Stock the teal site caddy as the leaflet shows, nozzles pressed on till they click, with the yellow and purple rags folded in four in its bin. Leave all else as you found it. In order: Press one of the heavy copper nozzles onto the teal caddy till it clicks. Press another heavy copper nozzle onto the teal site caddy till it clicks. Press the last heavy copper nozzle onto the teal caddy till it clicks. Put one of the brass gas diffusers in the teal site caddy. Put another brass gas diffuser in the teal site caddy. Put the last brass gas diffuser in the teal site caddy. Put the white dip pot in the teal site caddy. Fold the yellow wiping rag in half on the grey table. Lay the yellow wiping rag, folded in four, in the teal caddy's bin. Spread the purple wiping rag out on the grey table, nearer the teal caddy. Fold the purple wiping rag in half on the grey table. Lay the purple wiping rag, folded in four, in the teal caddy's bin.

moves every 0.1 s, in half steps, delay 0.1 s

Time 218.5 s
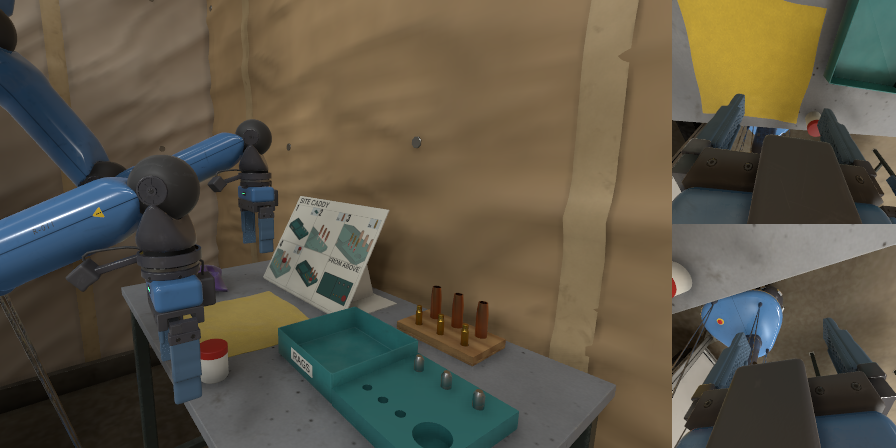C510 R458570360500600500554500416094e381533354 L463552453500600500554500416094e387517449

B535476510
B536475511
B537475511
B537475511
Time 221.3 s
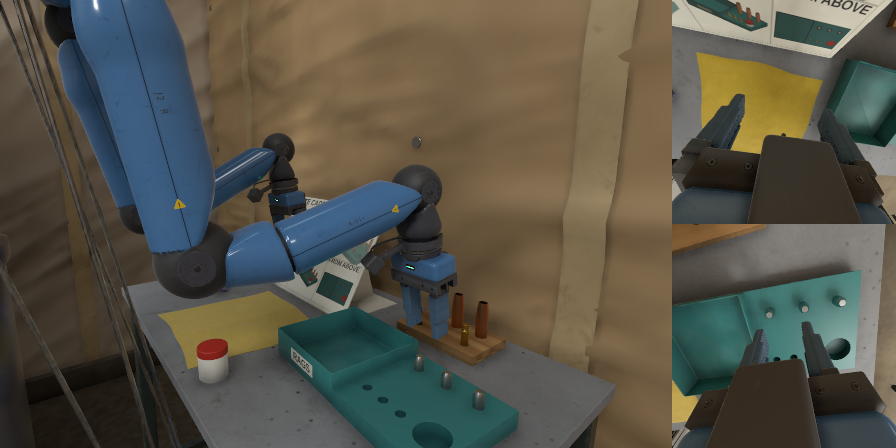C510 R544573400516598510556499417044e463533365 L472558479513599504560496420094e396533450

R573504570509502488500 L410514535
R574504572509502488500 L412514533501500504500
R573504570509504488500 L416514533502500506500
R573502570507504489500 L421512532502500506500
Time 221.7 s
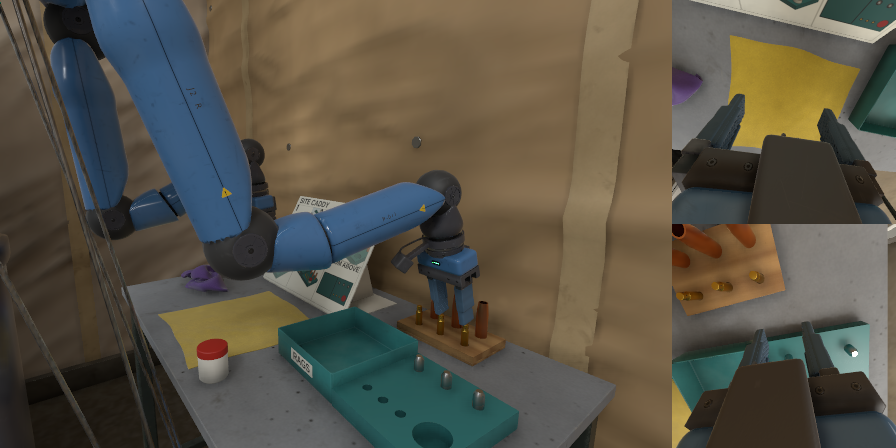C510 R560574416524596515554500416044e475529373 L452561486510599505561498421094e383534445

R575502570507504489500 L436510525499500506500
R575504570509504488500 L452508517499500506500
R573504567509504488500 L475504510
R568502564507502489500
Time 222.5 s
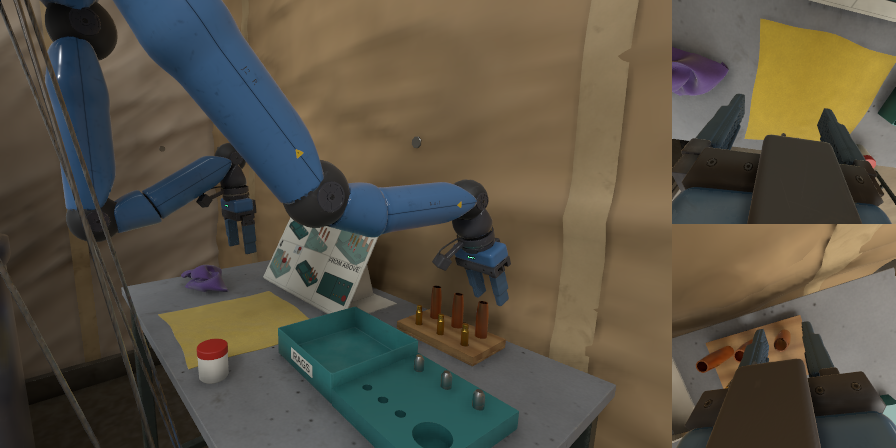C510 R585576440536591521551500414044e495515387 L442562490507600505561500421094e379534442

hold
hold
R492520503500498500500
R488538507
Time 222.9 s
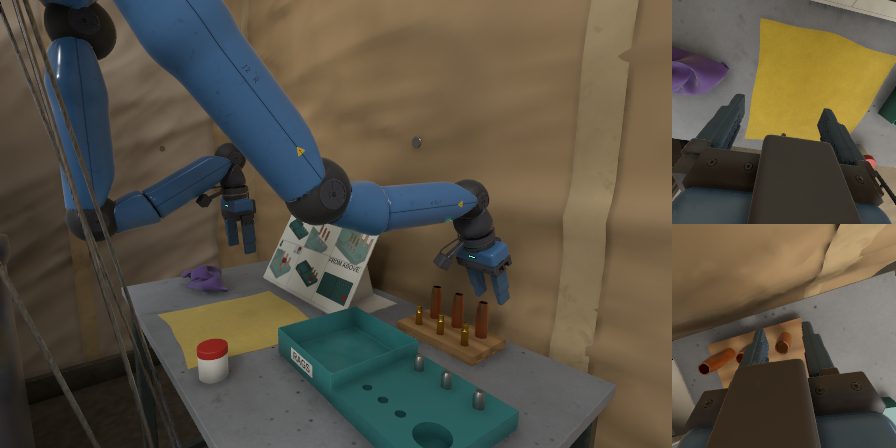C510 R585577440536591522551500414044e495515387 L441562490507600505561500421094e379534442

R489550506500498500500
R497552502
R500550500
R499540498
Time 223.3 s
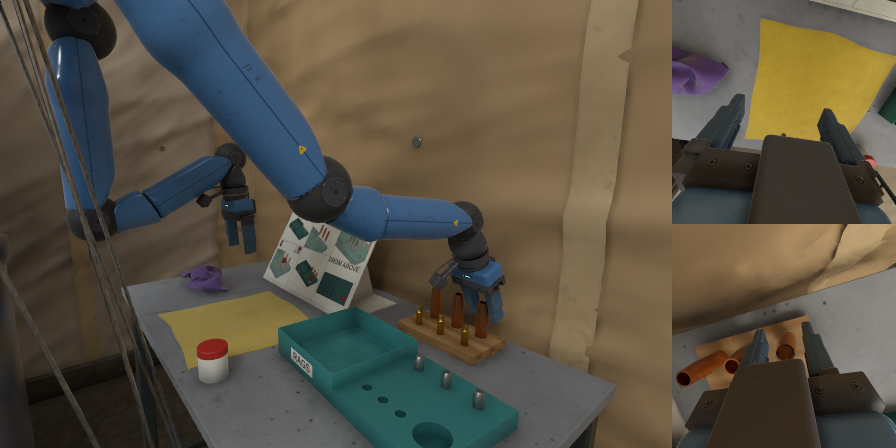C510 R584589441536591522552500415044e497513389 L441562490507600505561500421094e379534442

R499522498
hold
R500500500
R500500500500500500460
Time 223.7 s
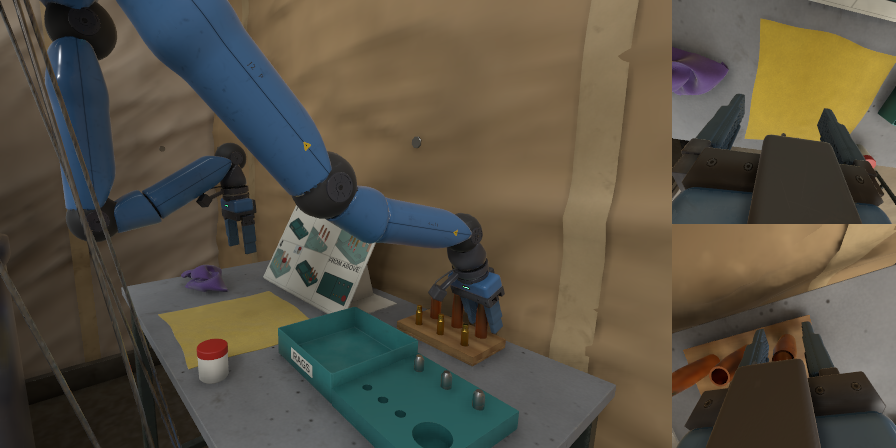C510 R584592441536591522552500415044e498512389 L441562490507600505561500421094e379534442

R500498500500500500460
R500498500500500500460
R500500500500500500460
R500500500500500500472
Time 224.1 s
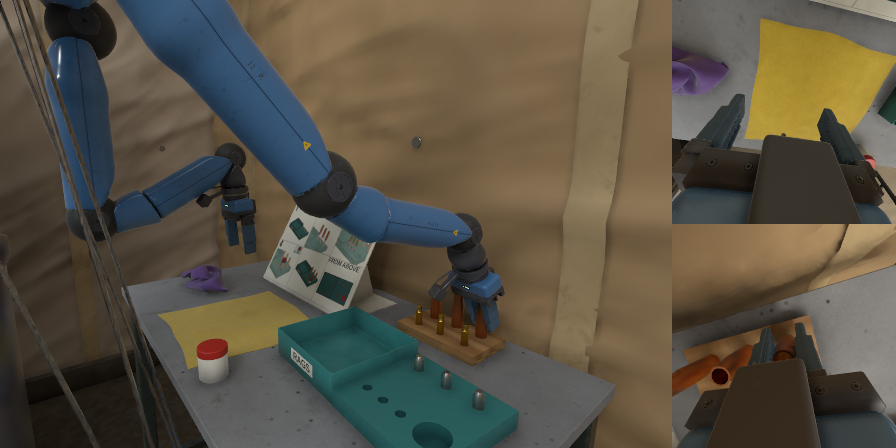C510 R584592441536591522552500415025e498512389 L441562490507600505561500421094e379534442

hold
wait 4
R499476498
R498452494
R491450469500506500500
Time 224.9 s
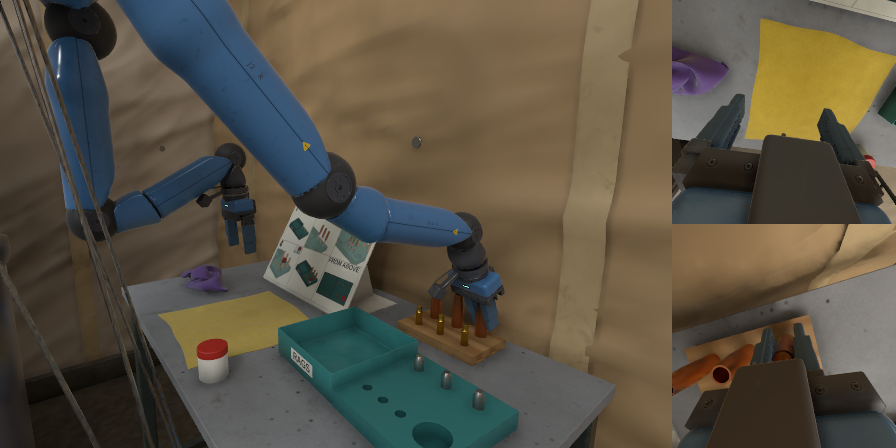C510 R584587441536591522552500415025e496515388 L442562490507600505561500421094e379534442

R478460439500512500500
R470478419500514500500
R468492411500514500500
R467498406500516500500
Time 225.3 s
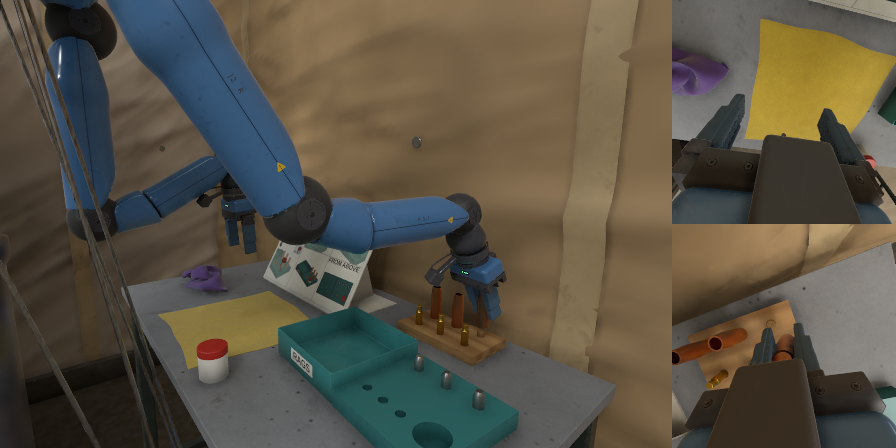C510 R579581427538591519545500410025e484524378 L441562490507600505561500421094e379534442

R467500406500516500500
R468500408500516500500
R468500408499516498500
R467500406497516500500
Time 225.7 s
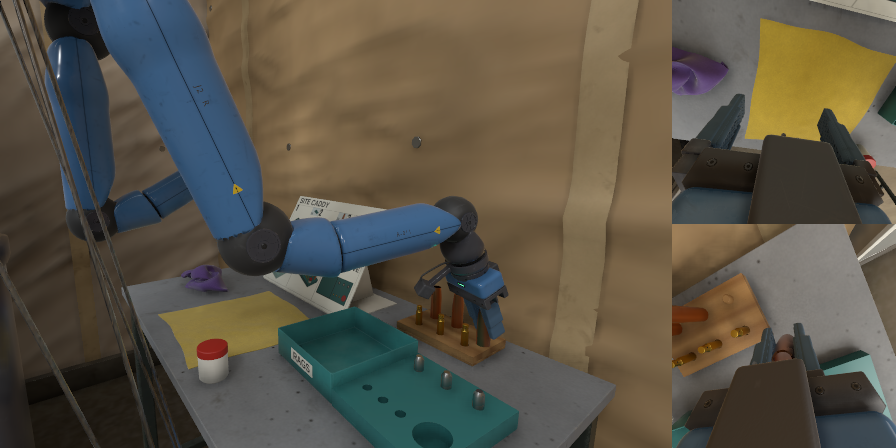C510 R571581407540590515534501406025e472530368 L442562490507600505561500421094e379534442

R466500407498516501500
R468498411500516500500
R470498417500516500500
R475500433500512500500 L500500500
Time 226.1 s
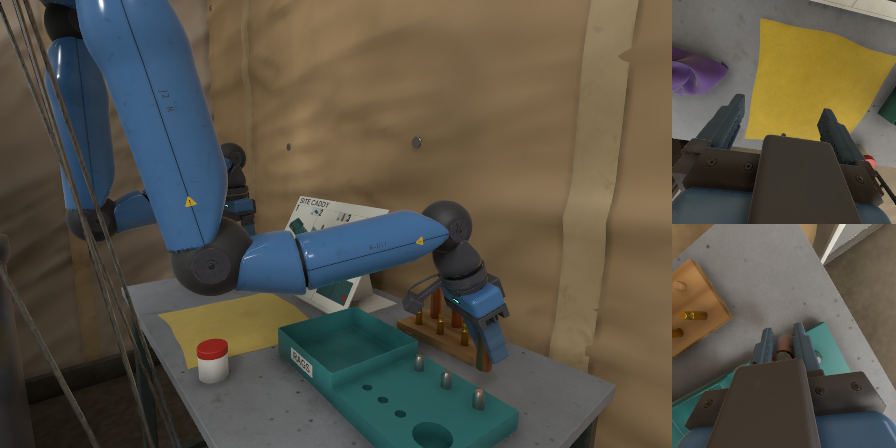C510 R563580384541591509520501402025e461533362 L441562490507600505561500421094e379534442

R483500452500508500500
R493498475
R498500494498502501500
R500500500
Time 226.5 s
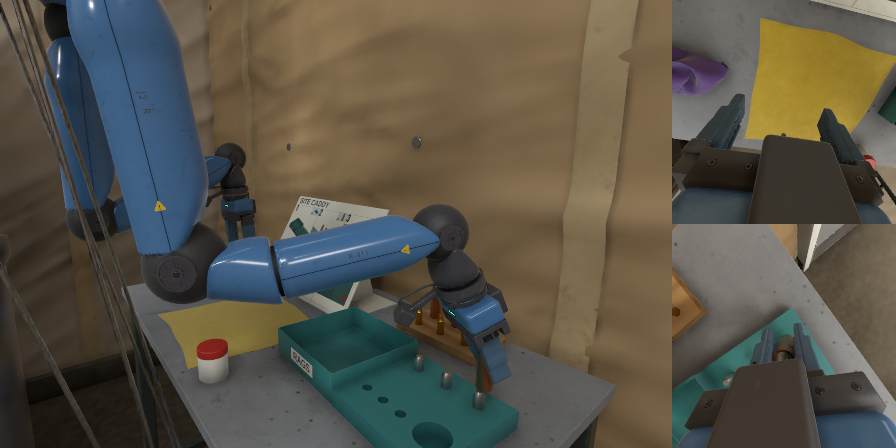C510 R561580378542591508517501401025e458533361 L441562490507600505561500421094e379534442

hold
R500500500
R495510504
R491522507
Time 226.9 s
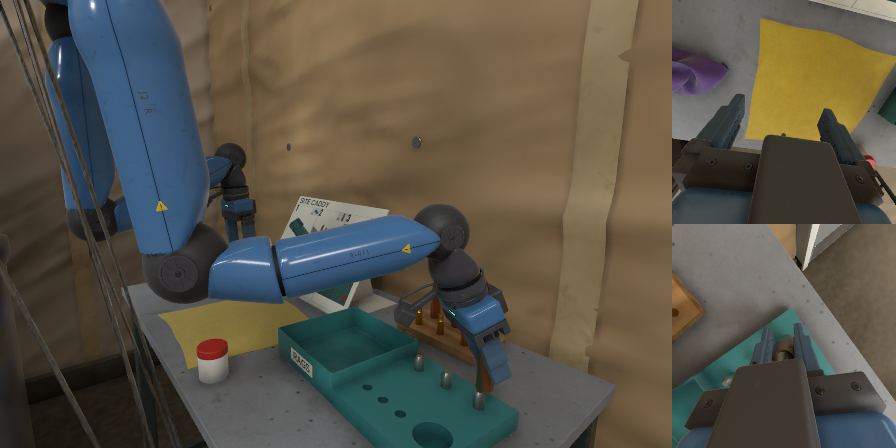C510 R561581378541591507516500401025e458534361 L442562490507600505561500421094e379534442

R492532506
R497534502
R500536500
R500532500
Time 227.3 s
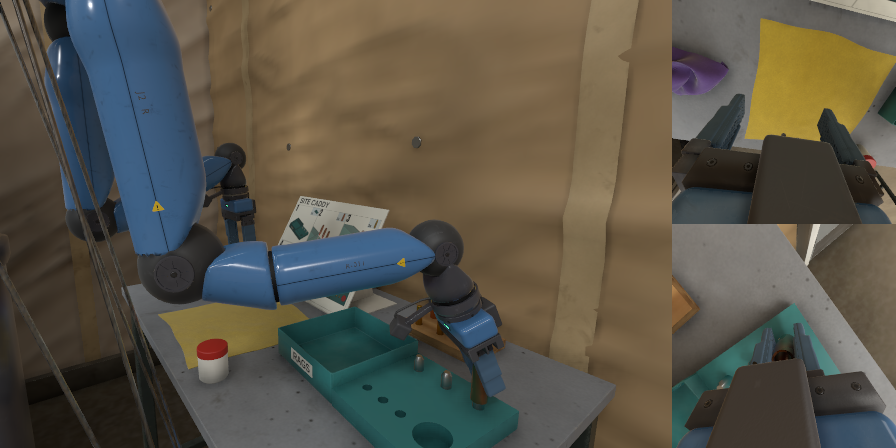C510 R560588379541591507517500401025e457534361 L441562490507600505561500421094e379534442

R500520500
R500520500500500500500
hold
hold
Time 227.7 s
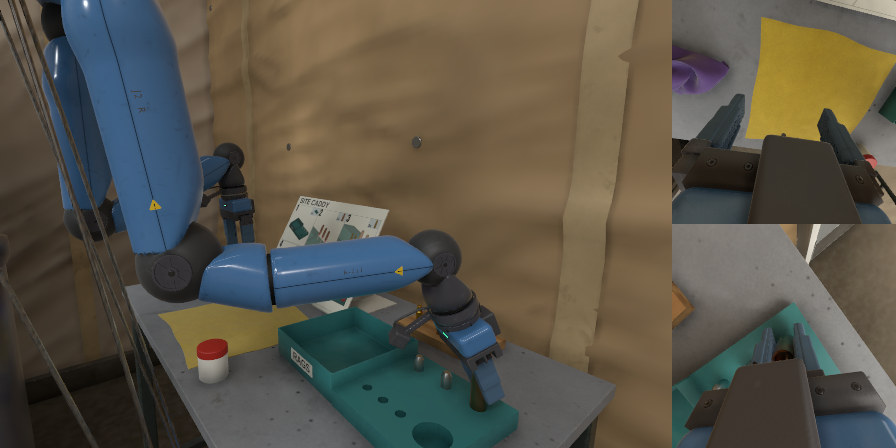C510 R560589379542590507517500401025e457534360 L441562490507600505561500421094e379534442

R500508500
R500498500
R500494500
hold
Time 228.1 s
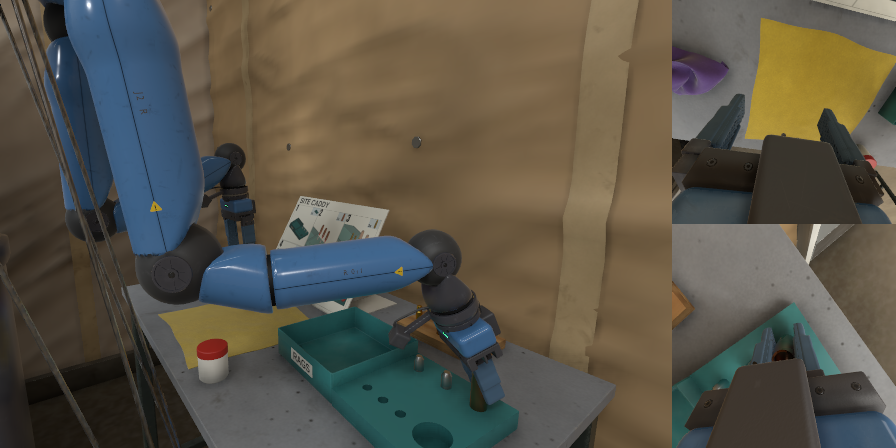C510 R560589379542590507517500401025e456534360 L442562490507600505561500421094e379534442

hold
R497498500
hold
hold
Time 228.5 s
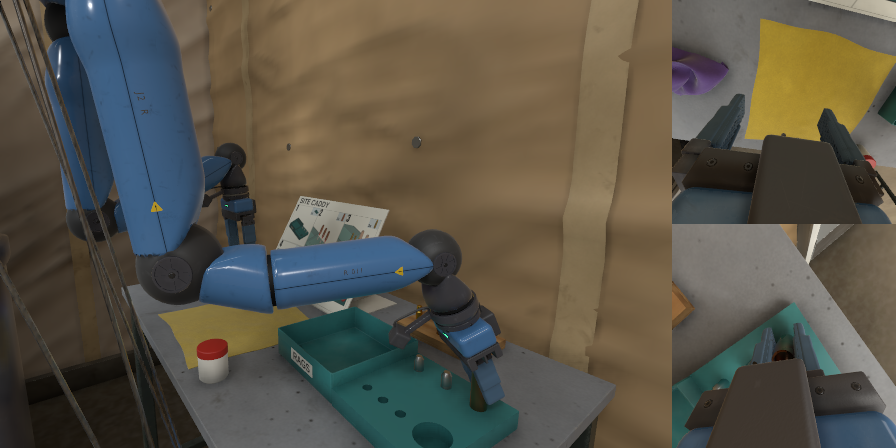C510 R560589379542590507517500401025e456534360 L442562490507600505561500421094e379534442

hold
R497498500500500500519
hold
hold
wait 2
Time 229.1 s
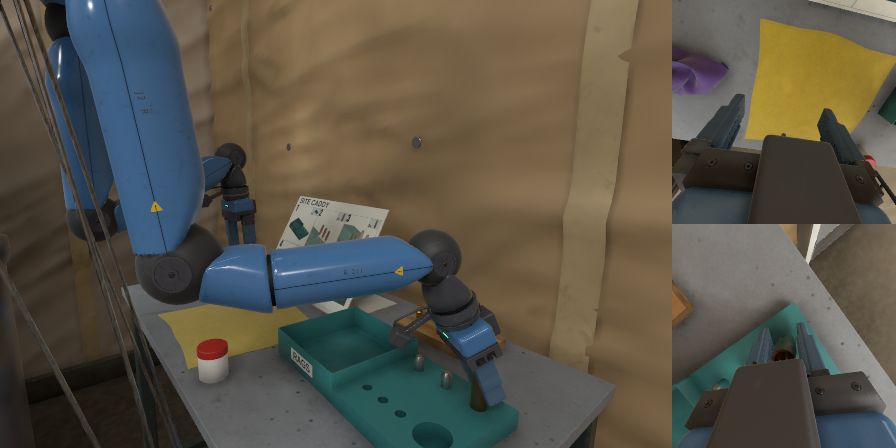C510 R559589379542590507517500401044e456534360 L442562490507600505561500421094e379534442

hold
hold
hold
R501470502
R501438502
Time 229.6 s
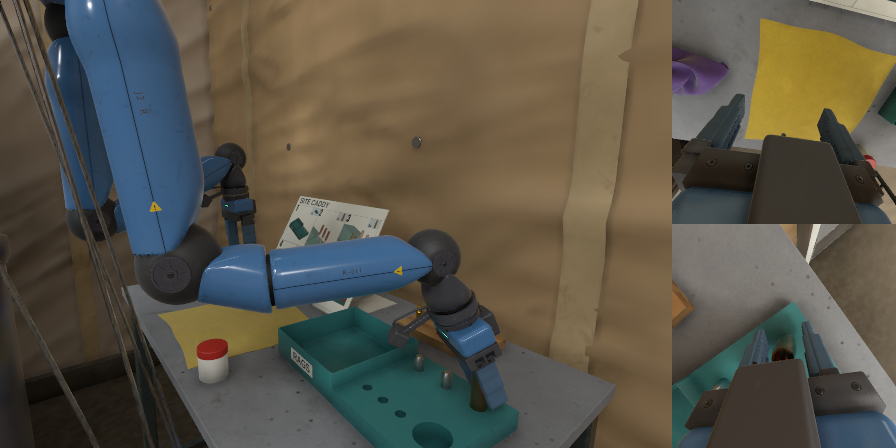C510 R559586379542590507517500401044e456534360 L442562490507600505561500421094e379534442

R502416503
R503408510
R509432544498492501500
R516466579498484501500
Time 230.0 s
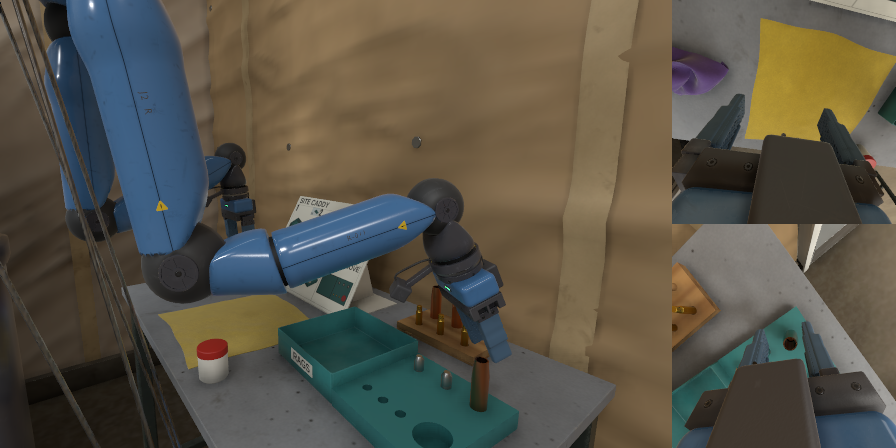C510 R560569383542590508519500402044e460533362 L441562490507600505561500421094e379534442

R521494598500482500500
R523506604500482500500
R521512605501480502500
R519512605503480500500
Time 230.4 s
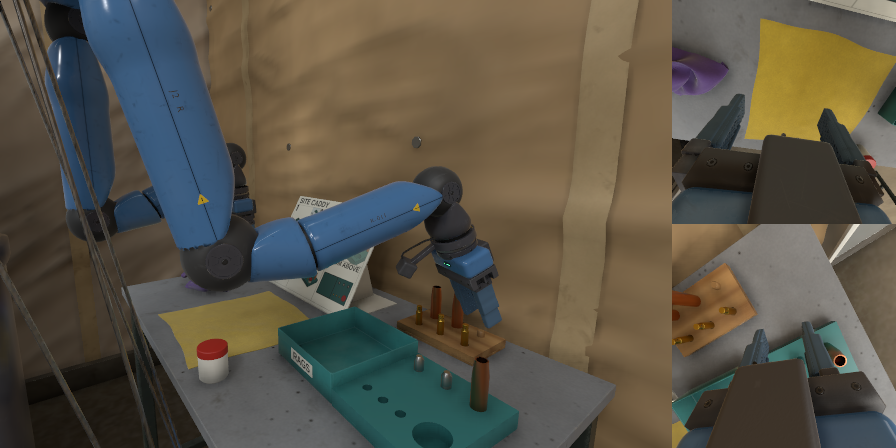C510 R566570409539591514535500406044e469531368 L442562490507600505561500421094e379534442

R520512604502482499500
R520512604500482500500
R519512605500480500500
R521512605502480499500
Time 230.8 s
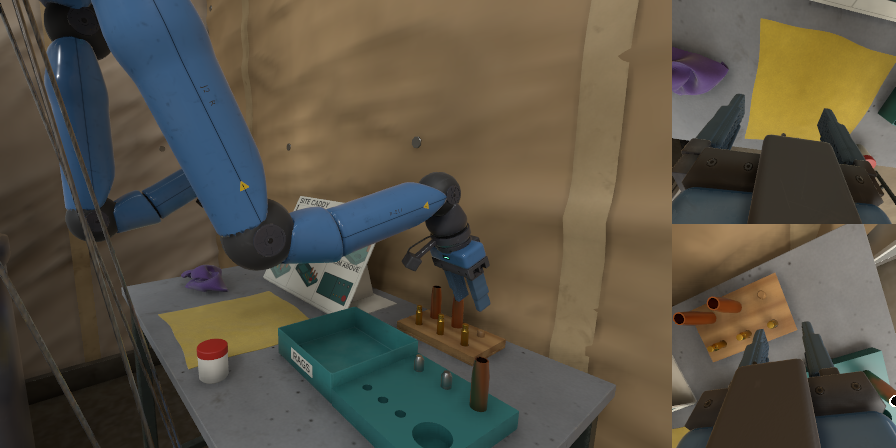C510 R570572429537591519546499411044e479526378 L441562490507600505561500421094e379534442

R520510604503480500500
R518510598501482502500
R515508577500486500500
R510504555502490499500
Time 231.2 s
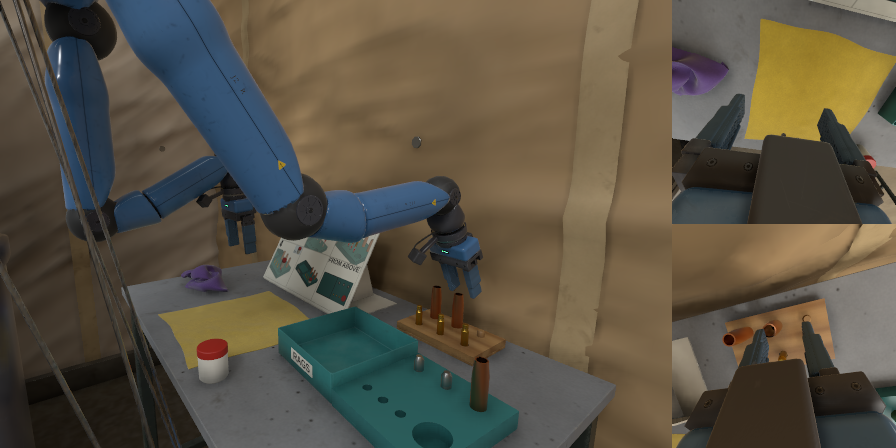C510 R574575450534591523557500418044e489518389 L442562490507600505561500421094e379534442

R507502528502494499500
R502500506
R499500498
hold
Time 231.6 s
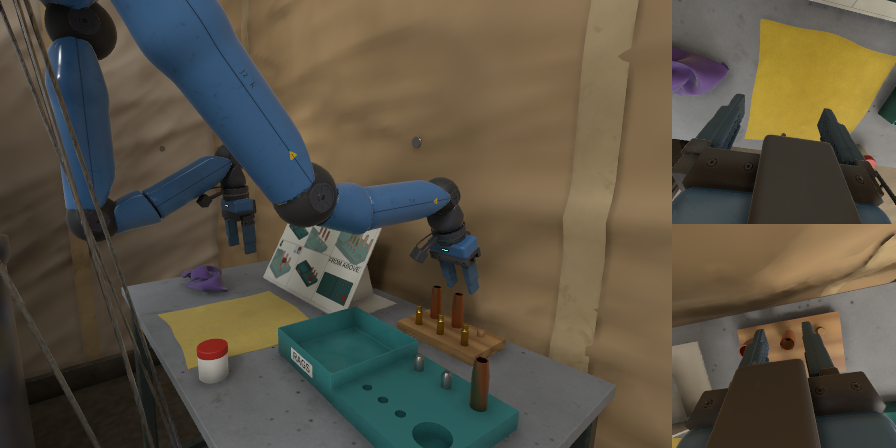C510 R574575453534591525559500420044e490516391 L441562490507600505561500421094e379534442

R500504500
R500522500
R500540500
R500550500
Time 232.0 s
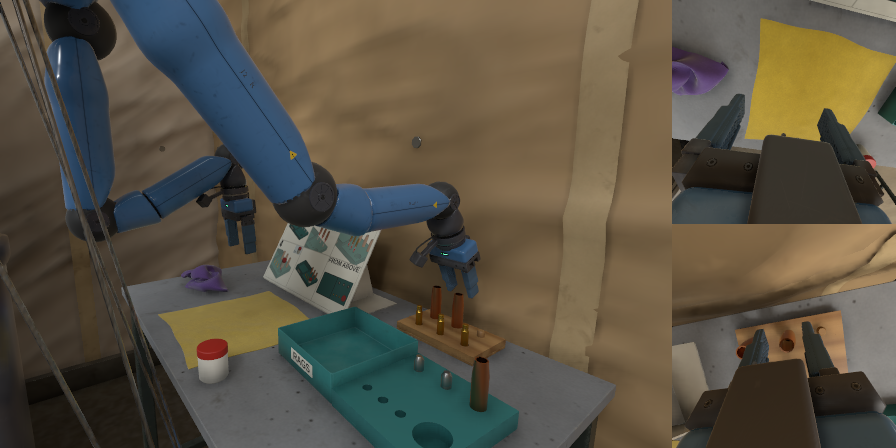C510 R574581453534591525559500420044e491516391 L441562490507600505561500421094e379534442

R500552497
R499546498
R500538500
R500522500
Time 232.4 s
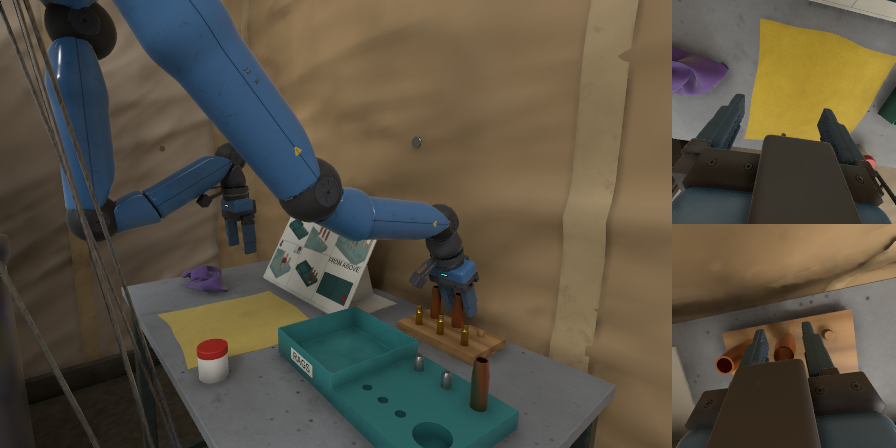C510 R574591453534591525559500419044e493514393 L442562490507600505561500421094e379534442

hold
R500500500
R499500498500500500460
R500498500500500500460
R500498500500500500460
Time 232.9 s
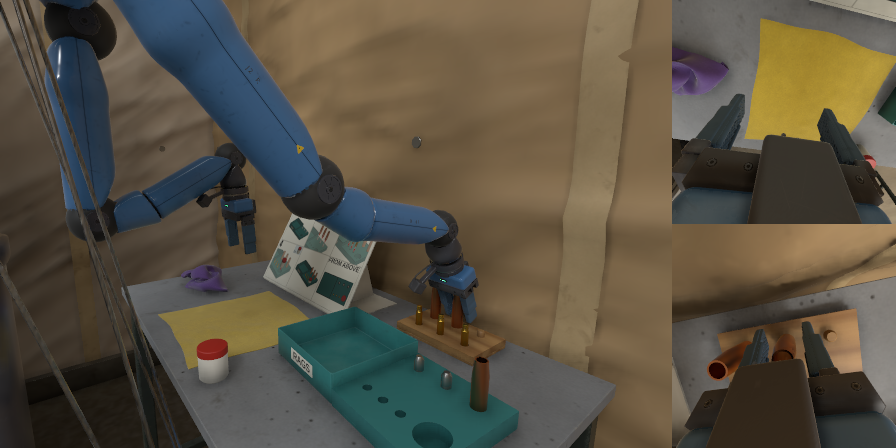C510 R574591453534591525559500419044e493514393 L441562490507600505561500421094e379534442

hold
R500500500500500500460
R500500500500500500472
hold
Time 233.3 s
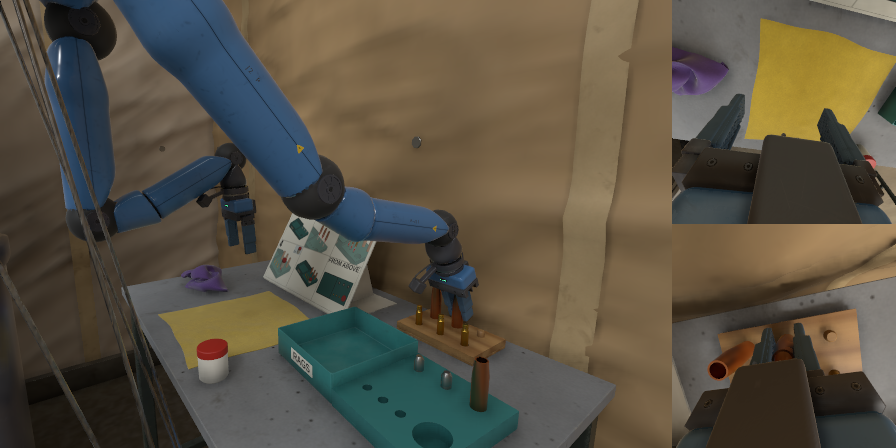C510 R574591453534591525559500420025e493514393 L441562490507600505561500421094e379534442

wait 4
R500474500
R498448497
R490436477500502500500
R481442454500506500500
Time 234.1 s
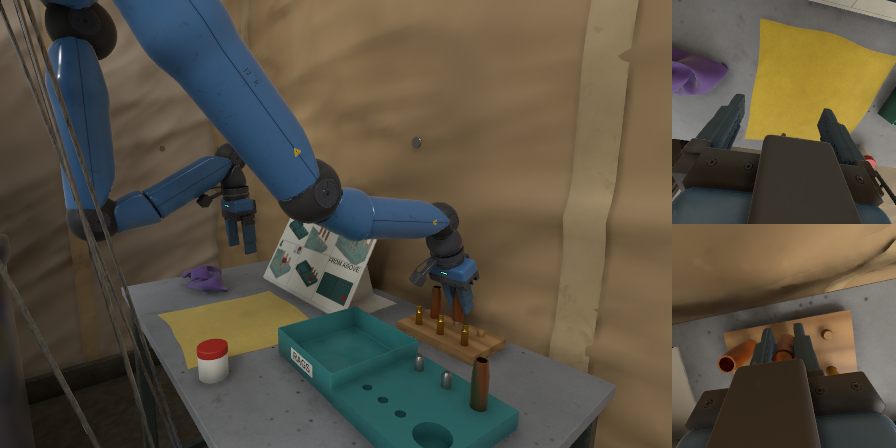C510 R574584452534591525559500419025e490517390 L442562490507600505561500421094e379534442

R474466431500510500500
R468490413500514500500
R466504405500516500500
R464506406500514500500
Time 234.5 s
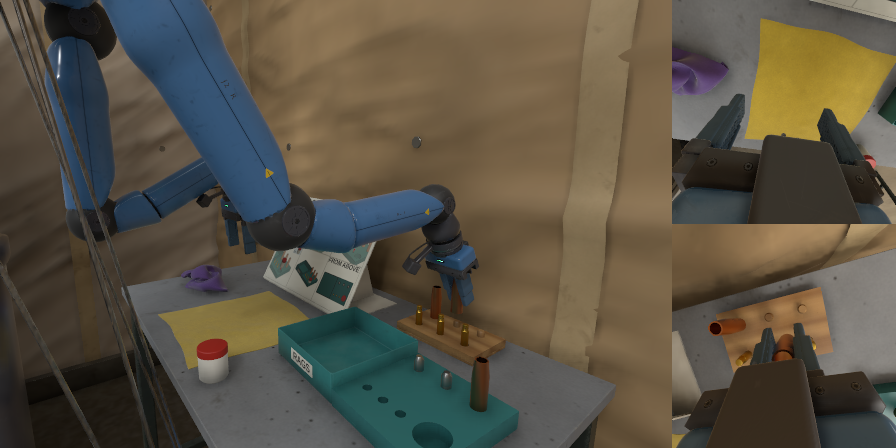C510 R567578434537590522551500414025e478527378 L441562490507600505561500421094e379534442

R466506407500514500500
R466506407498516501500
R464506406498516501500
R464506406500514500500
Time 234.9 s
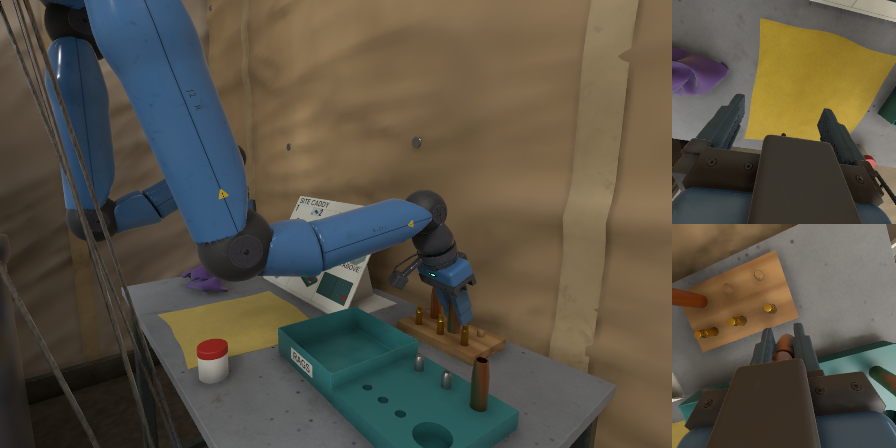C510 R560579416538591518542500409025e465532368 L442562490507600505561500421094e379534442

R466504407500514500500
R469504415499514498500
R474504431499510498500
R480502452498508501500
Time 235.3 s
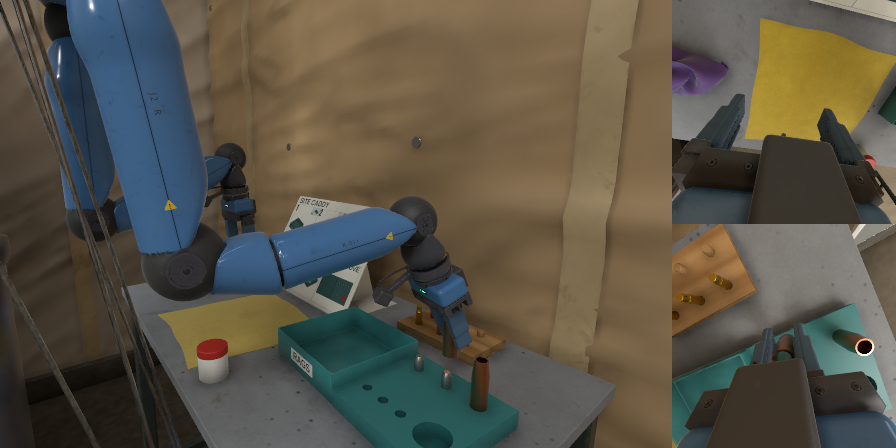C510 R552580395541590514532500405025e453534361 L441562490507600505561500421094e379534442

R492500476
hold
R500500500
hold
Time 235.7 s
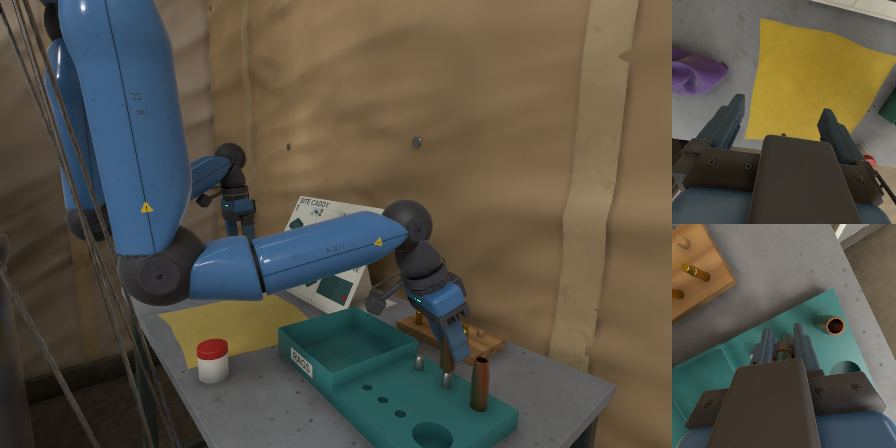C510 R551580392540591513530500405025e452534360 L441562490507600505561500421094e379534442

R500502500
R500514500
R500526500
R500532500
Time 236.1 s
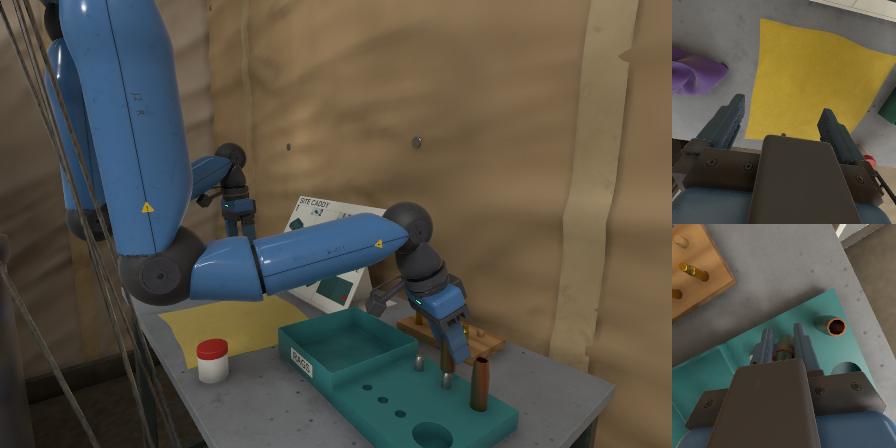C510 R551582392540591513530500405025e451534360 L441562490507600505561500421094e379534442

R500534500
R500534500
R500528500
R500520500
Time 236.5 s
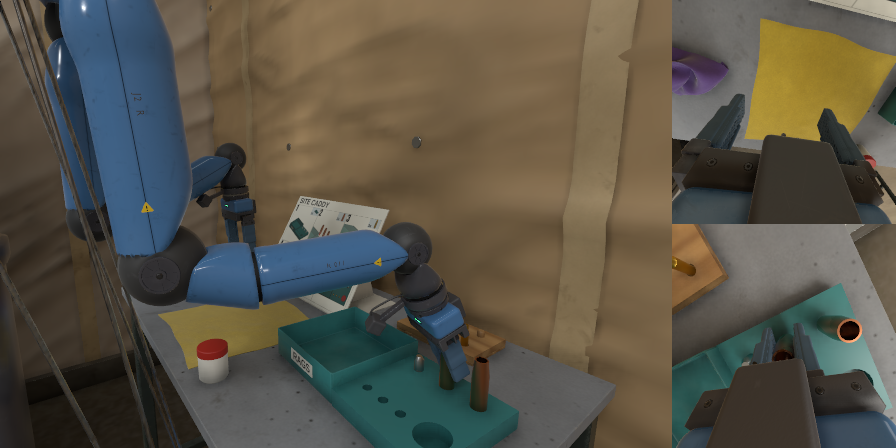C510 R551589392541591513530500405025e451534360 L441562490507600505561500421094e379534442

hold
hold
R500508500
R500496500
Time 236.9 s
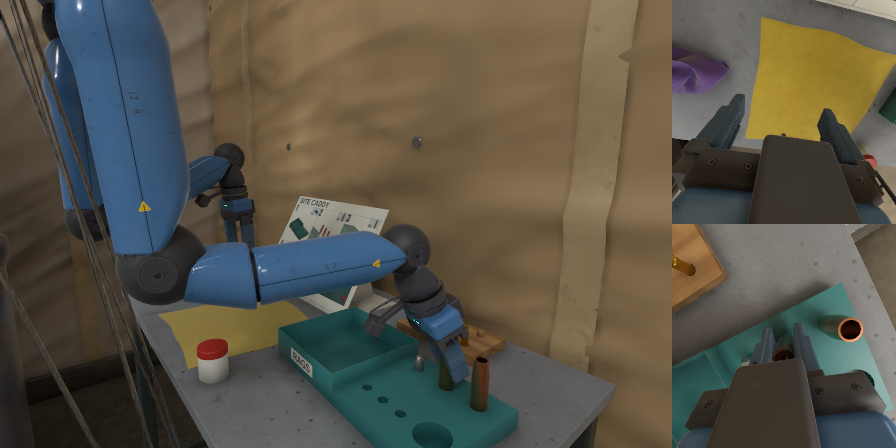C510 R551589392541590513530500405025e451534360 L441562490507600505561500421094e379534442

R500494500
hold
hold
R497498500500500500500
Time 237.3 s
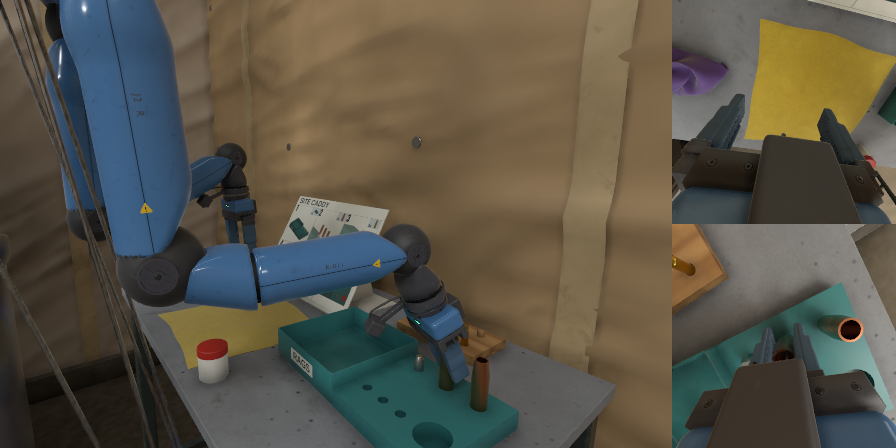C510 R551589392540591513530500405025e451534360 L442562490507600505561500421094e379534442

hold
hold
hold
R497498500500500500519
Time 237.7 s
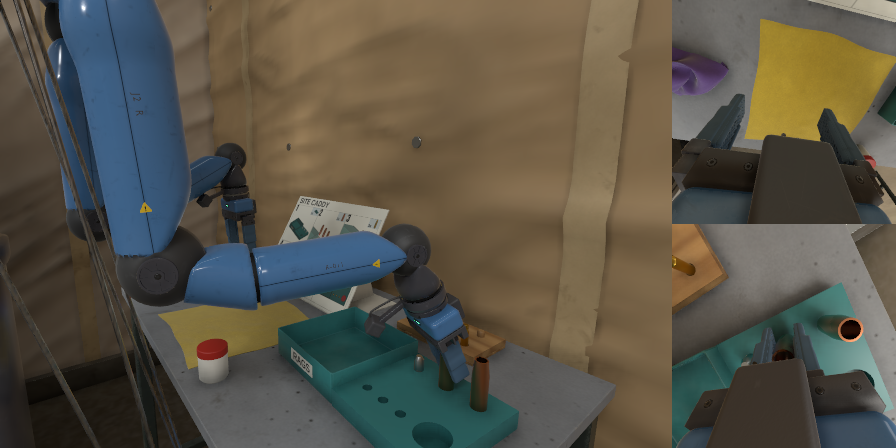C510 R551589392541591513531500405025e451534360 L442562490507600505561500421094e379534442

hold
hold
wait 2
R500500500
hold
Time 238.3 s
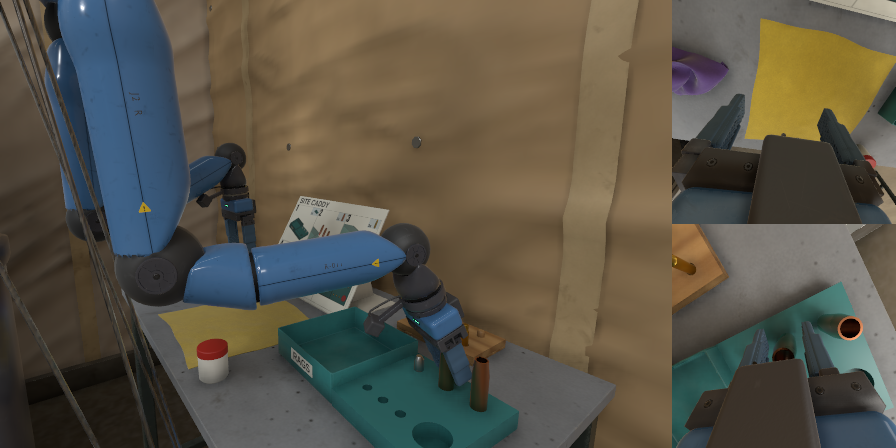C510 R551589392540591513530500405044e451534360 L441562490507600505561500421094e379534442

hold
R502470499
R503438500
R501416504
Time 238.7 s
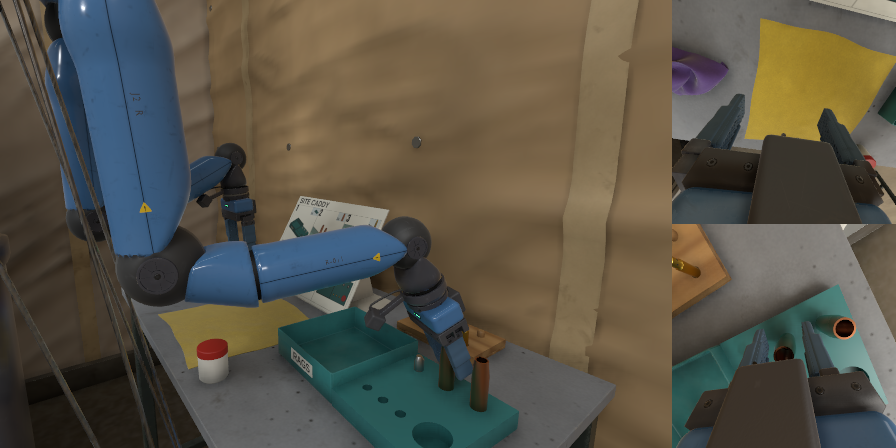C510 R551582392541590513530500405044e451534360 L442562490507600505561500421094e379534442

R501410512
R509432544500492500500
R516466579500486500500
R521492598498484501500
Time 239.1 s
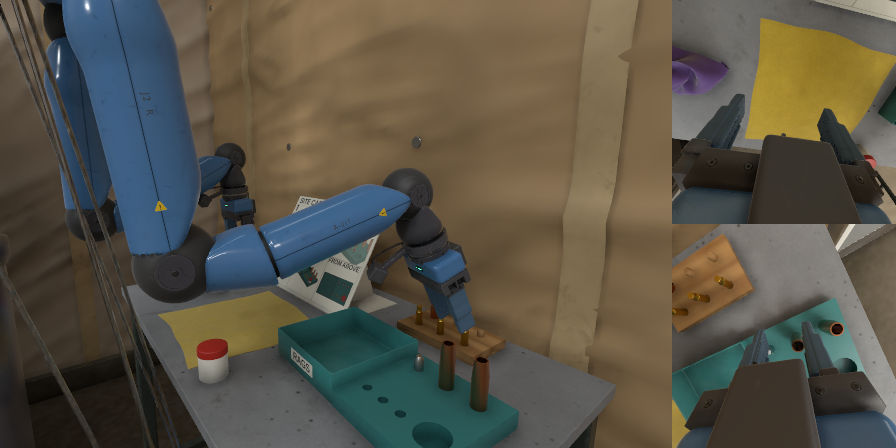C510 R553568401540590515536500407044e457533363 L441562490507600505561500421094e379534442

R522508602500482500500
R520512604500482500500
R517512603501482502500
R517510603503482500500
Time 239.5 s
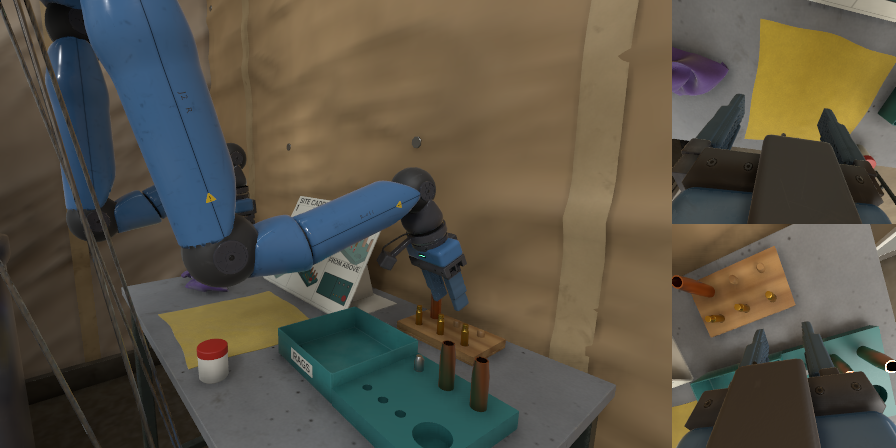C510 R558570424537591520548500412044e468531372 L442562490507600505561500421094e379534442

R517512603502482499500
R520512604500482500500
R519512602500484500500
R518510600502484499500
